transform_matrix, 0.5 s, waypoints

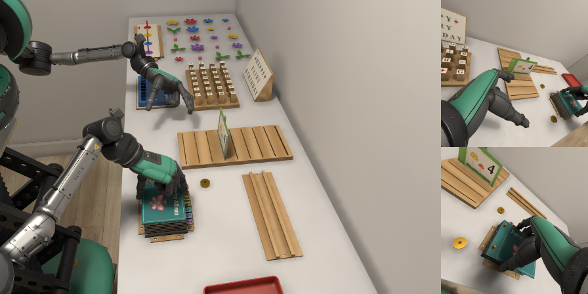R 455 -125 51, 1 0 -100, 100 4 1, 63, tips 15 -7 124, 15 98 125, 6 44 72, -9 40 63, -21 39 57. L 475 178 87, -3 -87 -48, -99 -4 12, 96, tips 15 12 123, 24 -106 124, 6 -106 125, -10 -41 66, -22 -40 59. Base. Camera 502 -804 719, 10 78 -62, 99 -11 2
right matrix: -0.037 0.999 0.006 0.455 0.999 0.037 -0.001 -0.125 -0.001 0.006 -1.000 0.051; gripper: 0.063; thumb: 0.015 -0.007 0.124; index: 0.015 0.098 0.125; middle: 0.006 0.044 0.072; ring: -0.009 0.040 0.063; little: -0.021 0.039 0.057
left matrix: 0.122 -0.992 -0.027 0.475 -0.483 -0.035 -0.875 0.178 0.867 0.120 -0.484 0.087; gripper: 0.096; thumb: 0.015 0.012 0.123; index: 0.024 -0.106 0.124; middle: 0.006 -0.106 0.125; ring: -0.010 -0.041 0.066; little: -0.022 -0.040 0.059
base: 0.000 0.000 0.000

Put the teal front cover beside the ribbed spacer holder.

right matrix: -0.040 0.999 0.006 0.455 0.999 0.040 -0.001 -0.125 -0.002 0.006 -1.000 0.057; gripper: 0.048; thumb: 0.016 0.038 0.123; index: 0.018 0.053 0.122; middle: 0.006 0.044 0.067; ring: -0.010 0.040 0.059; little: -0.020 0.039 0.054
left matrix: 0.122 -0.992 -0.027 0.474 -0.483 -0.035 -0.875 0.178 0.867 0.120 -0.484 0.087
